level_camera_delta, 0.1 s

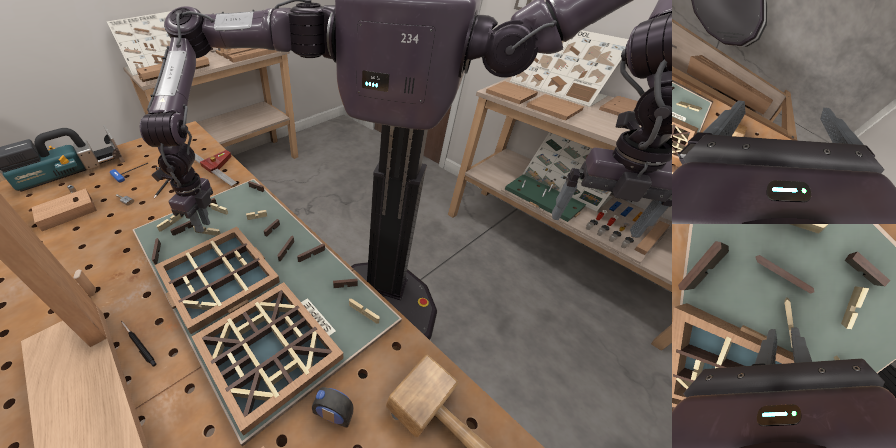R -382 643 699, 0 100 0, 30 0 95, 20. L 442 411 442, 0 100 0, 92 0 -38, 110. Base. Camera 702, -1 68 73, 100 2 0

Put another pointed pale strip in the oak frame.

R500507511500492500500 L500500500500500500500 B500500500
